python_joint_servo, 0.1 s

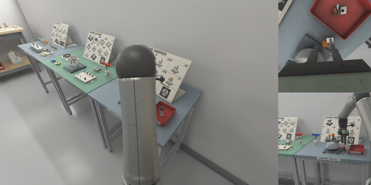R joints 40 24 -16 98 8 59 79, 355 -406 85, 0 0 -100, -68 73 0, 37. Torso joints 432. Camera -12 84 607, 51 -60 -61, -76 -65 0
arm.servo_j([0.695, 0.425, -0.279, 1.711, 0.134, 1.022, 1.373])
arm.gripper.move(0.037)
torso.move(0.432)

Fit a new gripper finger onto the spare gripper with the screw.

arm.servo_j([0.695, 0.431, -0.278, 1.717, 0.137, 1.011, 1.372])
